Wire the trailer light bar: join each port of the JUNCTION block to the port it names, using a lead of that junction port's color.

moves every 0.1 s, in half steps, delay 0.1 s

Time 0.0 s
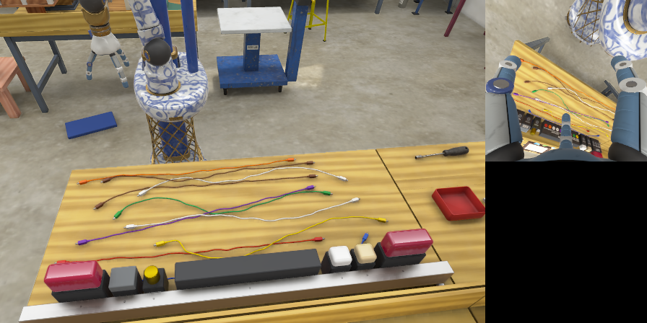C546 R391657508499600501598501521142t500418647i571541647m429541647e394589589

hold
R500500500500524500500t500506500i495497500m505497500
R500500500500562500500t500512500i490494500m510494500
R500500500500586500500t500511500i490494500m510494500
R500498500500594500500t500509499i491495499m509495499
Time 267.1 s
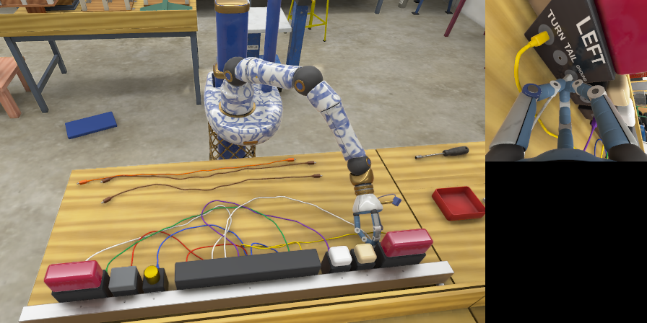C546 R608731389511552415417457463000t500491646i503503645m490503646e556645485

hold
hold
R494500479
R494498479
hold
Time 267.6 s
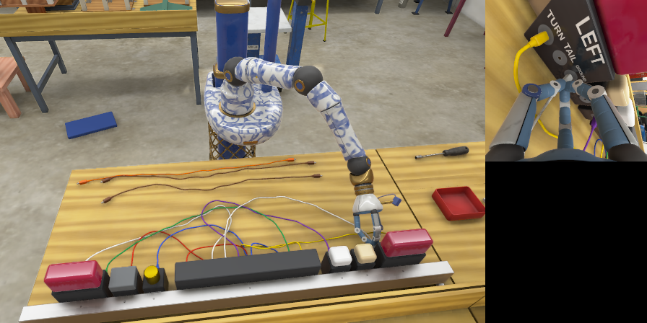C546 R608730388511552415417457463000t500491646i503503645m490503646e556645485

hold
hold
R494498479
R494496479
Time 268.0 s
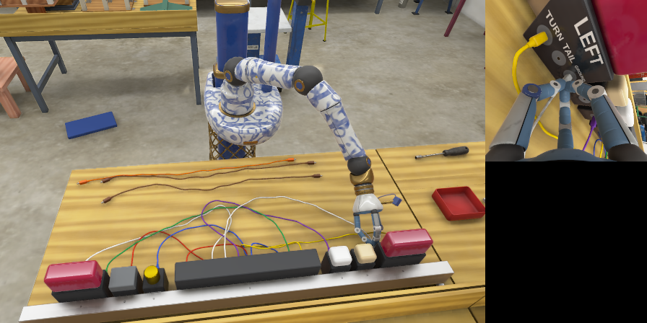C546 R608730388511552415417457463000t500491646i503503645m490503646e556645485

hold
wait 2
R498500488t500504498i498498498m507499497
R499500498t500497499i506502500m500503499
R501500502t500489500i513506501m493507500
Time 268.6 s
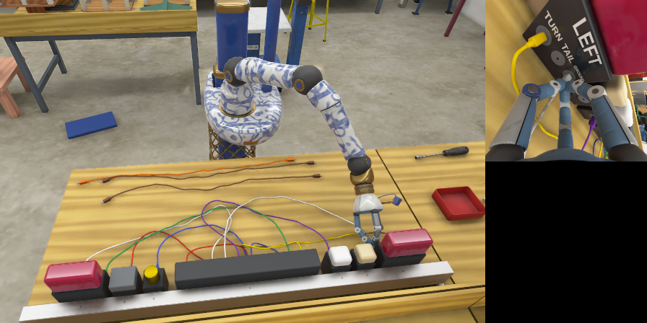C546 R608730388511552415417457463000t500491646i503503645m490503646e556645485

R500498506t500487501i515508502m490508501
R496482523500498500500t500487501
R490464536500494500500t500495501
R478462551500482500500t500499500
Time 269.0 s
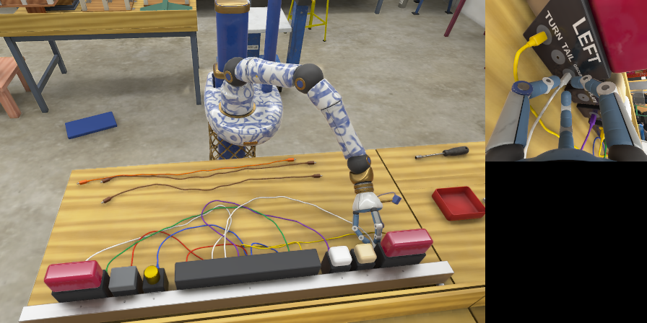C546 R607728390511551415417457464024t500479647i516510646m483510646e556642487

R469474560501470502500
R463486567501464504500
R461494567503462503500
R461498567503462503500
